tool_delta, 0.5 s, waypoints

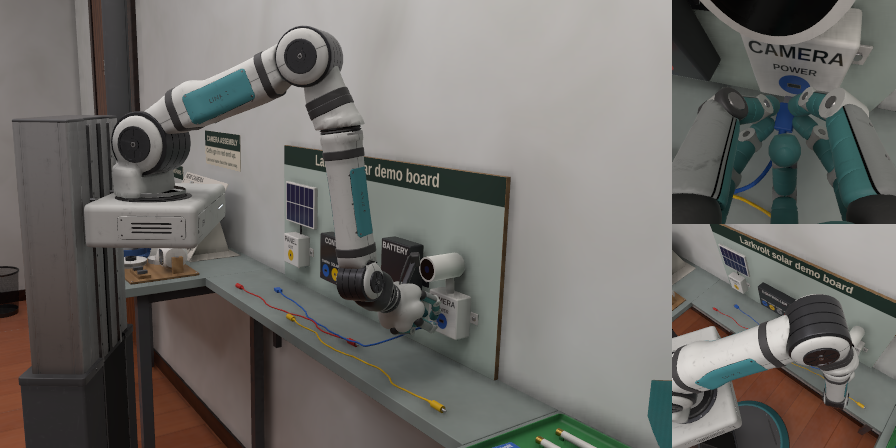R 191 459 1299, 57 52 63, 11 72 -69, 22, tips 0 -20 147, 19 -6 146, 11 11 149, 13 -17 93, -16 -5 150. Base. Camera 567, 0 19 98, 100 -1 0

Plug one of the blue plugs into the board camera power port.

R500500500500500500485t500500500i501500501m487488491r500500500l517507490 B500500500
